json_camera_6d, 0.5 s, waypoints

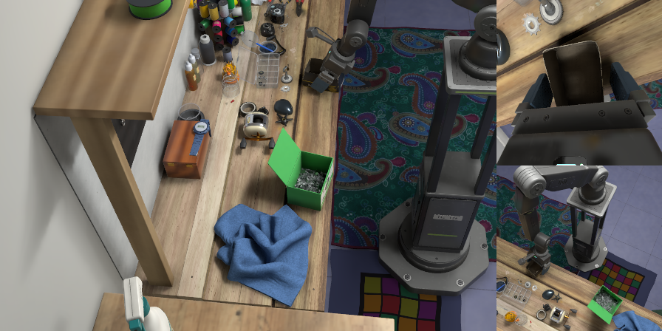R 217 -261 1739, -37 45 81, 36 -73 58, 94. Camera 1254, -9 -61 -79
{"arm": {"position": [0.217, -0.261, 1.739], "rotation": [-0.855, -0.507, -0.110, 0.361, -0.734, 0.576], "gripper": 0.094}}

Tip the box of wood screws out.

{"arm": {"position": [0.233, -0.280, 1.702], "rotation": [-0.839, -0.527, -0.133, 0.361, -0.724, 0.588], "gripper": 0.094}}
